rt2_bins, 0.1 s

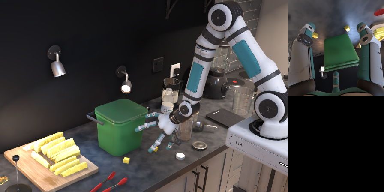R 111 -497 160, 6 -64 -76, 39 -69 61, 158, tips 0 -90 147, 85 -28 147, 53 73 147, -53 73 147, -86 -28 147. Camera 1300 530 1041, -67 -62 -41, -70 71 7

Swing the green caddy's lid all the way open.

0 129 125 120 126 134 134 0 128 128 128 128 128 128 128 128 128 128 128 128 128 128 128
